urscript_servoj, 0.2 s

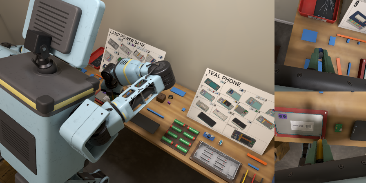R joints 120 16 -115 116 88 -65 81, 362 -35 94, 0 1 -100, 29 -96 -1, 13. L joints 58 69 -55 130 46 -75 59, 434 318 86, 43 0 -90, 0 -100 0, 10. Torso joints 454. Base. Camera -218 -632 1075, 54 40 -75, 59 -81 -1
servoj([2.0896, 0.2804, -2.0147, 2.0212, 1.5348, -1.1327, 1.4177]) # right
rq_move(224) # right
servoj([1.0186, 1.2101, -0.9616, 2.2695, 0.8019, -1.3084, 1.0240]) # left
rq_move(231) # left
set_torso([0.454])
set_base([0.000, 0.000, 0.0000])

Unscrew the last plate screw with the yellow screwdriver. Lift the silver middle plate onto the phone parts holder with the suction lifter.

servoj([2.0763, 0.2835, -2.0011, 2.0183, 1.5299, -1.1517, 1.9219]) # right
rq_move(255) # right
rq_move(255) # left
set_base([0.000, 0.000, 0.0003])
